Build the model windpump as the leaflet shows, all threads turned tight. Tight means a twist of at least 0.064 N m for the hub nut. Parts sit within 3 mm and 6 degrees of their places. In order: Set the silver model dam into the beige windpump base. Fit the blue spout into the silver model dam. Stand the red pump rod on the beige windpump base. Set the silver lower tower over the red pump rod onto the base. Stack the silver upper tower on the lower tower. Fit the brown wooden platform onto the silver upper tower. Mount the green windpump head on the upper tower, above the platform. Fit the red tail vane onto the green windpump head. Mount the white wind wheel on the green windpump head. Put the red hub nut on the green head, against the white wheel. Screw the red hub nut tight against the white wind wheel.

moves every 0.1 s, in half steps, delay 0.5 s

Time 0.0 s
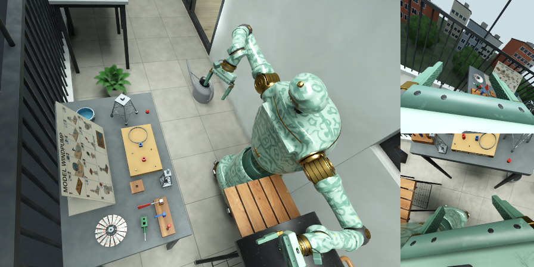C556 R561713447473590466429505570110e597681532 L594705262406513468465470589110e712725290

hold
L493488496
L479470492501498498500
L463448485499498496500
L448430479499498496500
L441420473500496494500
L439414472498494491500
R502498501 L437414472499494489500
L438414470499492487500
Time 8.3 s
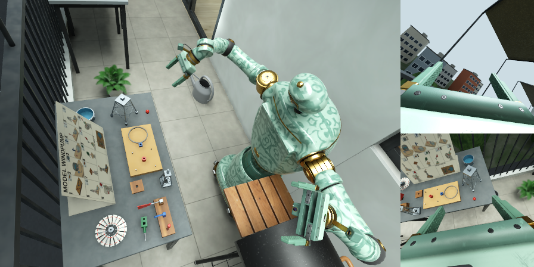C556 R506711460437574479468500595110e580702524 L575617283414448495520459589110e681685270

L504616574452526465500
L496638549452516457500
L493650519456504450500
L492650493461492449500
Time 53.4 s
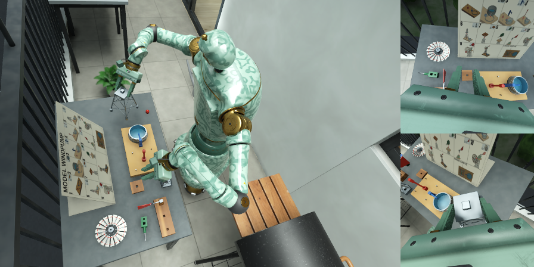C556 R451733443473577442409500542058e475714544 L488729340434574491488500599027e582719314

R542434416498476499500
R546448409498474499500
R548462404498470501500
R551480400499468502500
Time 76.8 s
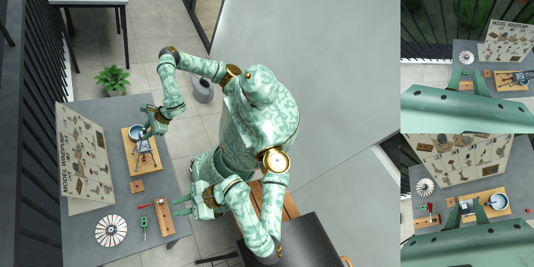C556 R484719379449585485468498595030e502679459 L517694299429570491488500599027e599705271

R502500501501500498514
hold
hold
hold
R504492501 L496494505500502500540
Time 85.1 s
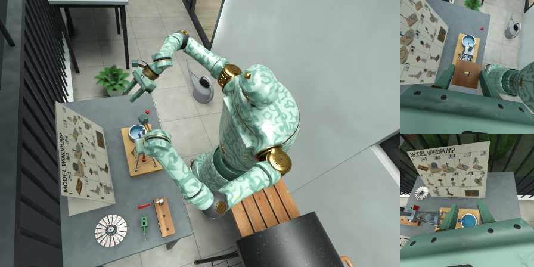C556 R463709419441570460444500583044e515691507 L490701364483585550595500532057e551694305

hold
hold
L493498517
L485498537
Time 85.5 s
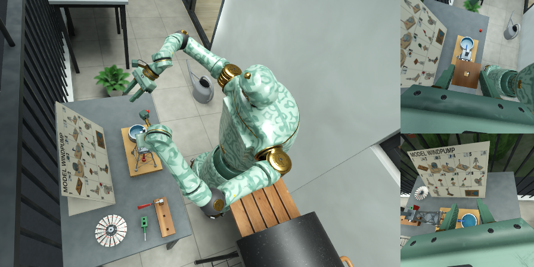C556 R463709419441570460444500583044e515691507 L490701367483585550595500532057e550695307

L478498554498502501500
L475500557
L480506546
L487510530500500500500
L494508513
hold
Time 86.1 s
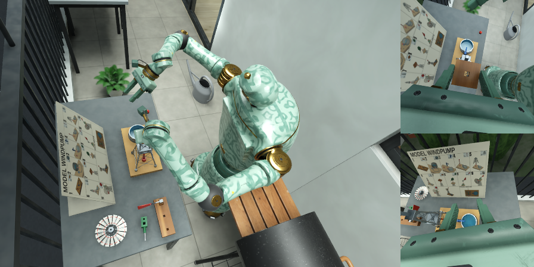C556 R463709419441570460444500583044e515691508 L488701373483585550595500532057e548694310

L502498501
hold
hold
L502502501502502501500
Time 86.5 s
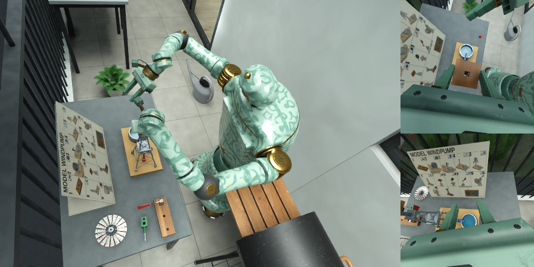C556 R463709419441570460444500583044e515691507 L484702381483585549595500531057e544692318

L504506501
L502510501
L502510501
L502510501
L502510501
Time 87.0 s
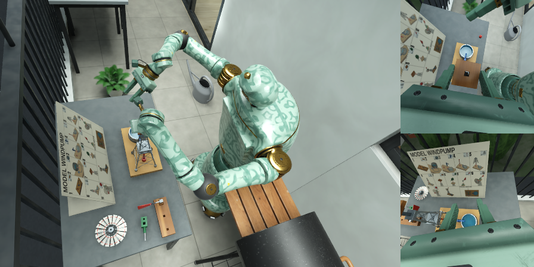C556 R463709419441570460444500583044e515691508 L484702381483585550595500531057e544692318

L500510500
L500510500
L502510499
L502510499
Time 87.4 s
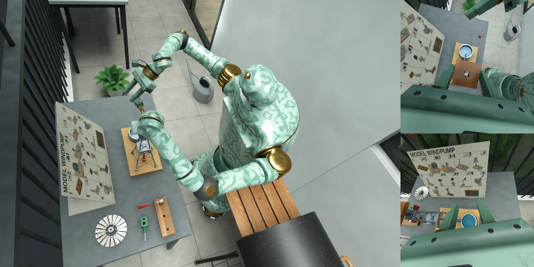C556 R463709419441570460444500583044e515691508 L484705381484585550595500530057e544694318

L502508501
L502508501
L502510501
L502510501
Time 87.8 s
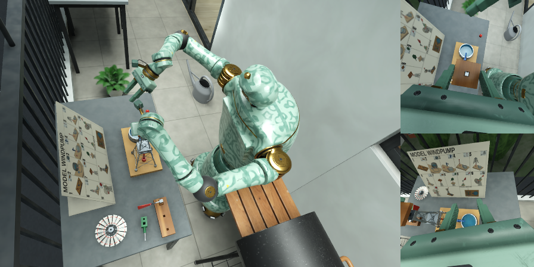C556 R463709419441570460444500583044e515691508 L484707381484585550595500531057e545696317

L502510501
L502510501
L500508500
L500508500
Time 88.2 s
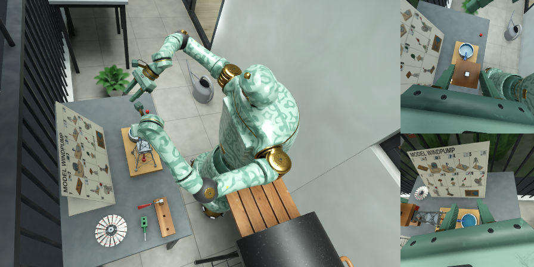C556 R463709419441570460444500583044e515691508 L484709381484585550595500531057e545698317

L502510501e496512505
L502508501
L502506501
hold
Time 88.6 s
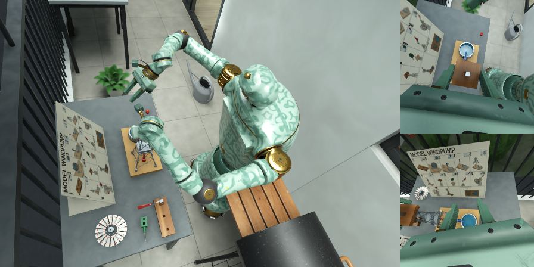C556 R463709419441570460444500583044e515691508 L484712381484585550595500531057e545700316

hold
L500500500
hold
R500498500
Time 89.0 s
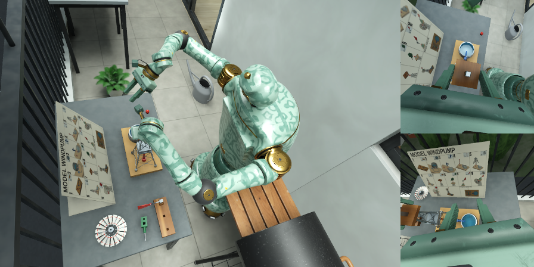C556 R463709419441570460444500583044e515691508 L484713381483585550595501531057e545701317

hold
L502500501500500500514
hold
hold
hold
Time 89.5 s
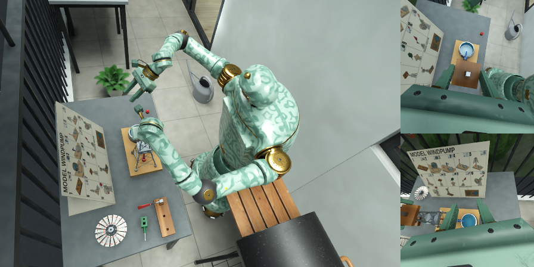C556 R463709419441570460444500583044e515691508 L484713381484585550595500531057e545701317

L503492497
L506478487
L509466478
L510460472
L510466465
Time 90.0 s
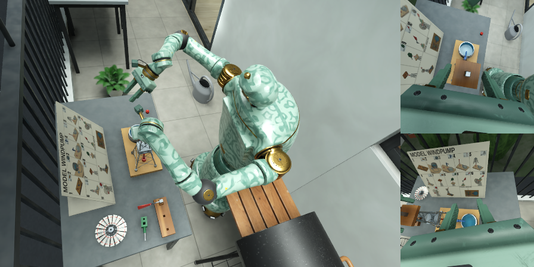C556 R463709419441570460444500583044e515691507 L484713381484585550595500531071e545702317

L512482451500502500500
L513500433502502501485
L515520413504504501500
L516538403504504499500
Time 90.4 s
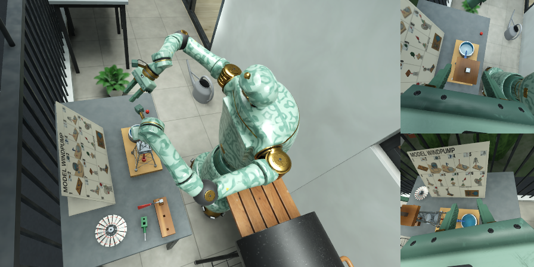C556 R463709419441570460444500583044e515691507 L485710379484585550595500530071e546699315

L515548404504504499500e543538446
L514556408504504501500e543540452
L512562410502504501500e544536456
L511564412502504501500e542532462
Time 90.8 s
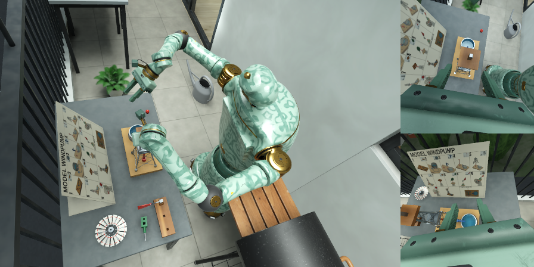C556 R463709419441570460444500583044e515691508 L487706368484584551595501530056e549697308

L510568413504504501500e540532468
L511570418504504501500
L511574420504502499500
L508578421502502499500
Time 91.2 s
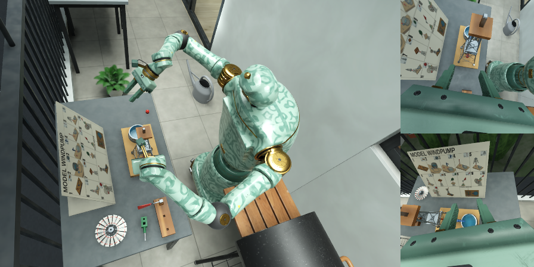C556 R463709419441570460444500583044e515691508 L490716347485582555596500527056e559704296

L507580425502504501500
L508582429504504501500
L506586435504502501500
L507590440502502501500
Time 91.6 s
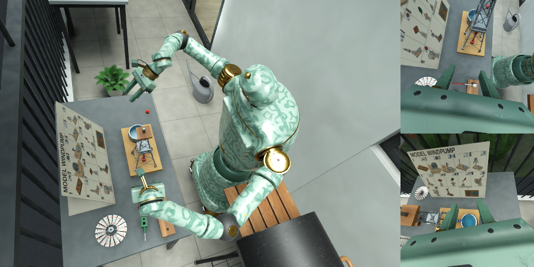C556 R463709418441570460444500583044e515691508 L492730328486581557597500524056e567711288

L504588449502504501500
L503582461
L502566478500500500500
L501542490500500500500
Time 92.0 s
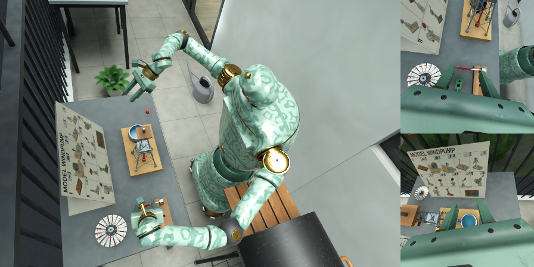C556 R463709419441570460444500583044e515691508 L493748312487579560598499522056e572716286

L501518498
hold
hold
hold
